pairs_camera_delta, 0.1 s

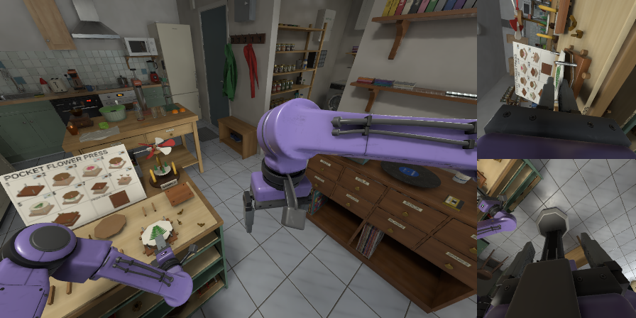R 73 132 352, 0 82 57, 99 -8 12, 94. L -303 316 637, -60 -32 73, 10 88 46, 14. Camera 1536, 0 -82 -57

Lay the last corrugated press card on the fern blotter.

R: position x=+0 y=+0 z=+0 rotation rx=+0.0 ry=+0.1 rz=+0.1 | L: position x=+5 y=+2 z=-7
